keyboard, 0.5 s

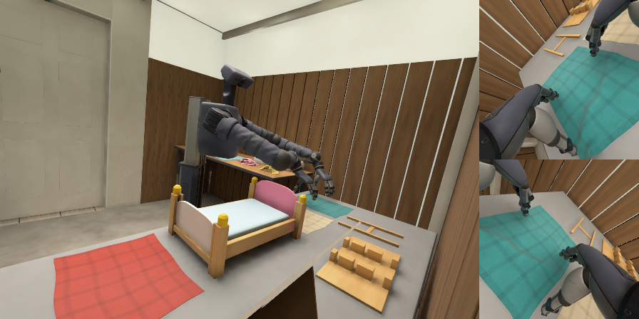R 406 338 1158, 0 100 0, 85 0 -53, 96, tips 15 -12 123, 21 105 124, 4 107 125, -12 107 122, -28 104 103. L 548 340 1284, 0 100 0, -46 0 89, 96, tips 15 12 123, 21 -104 125, 4 -107 126, -13 -107 122, -28 -103 103. Base. Camera 390, 2 16 99, 99 -13 0

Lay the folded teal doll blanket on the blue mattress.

R> d26 f8 s29 L> d24 f9 s26
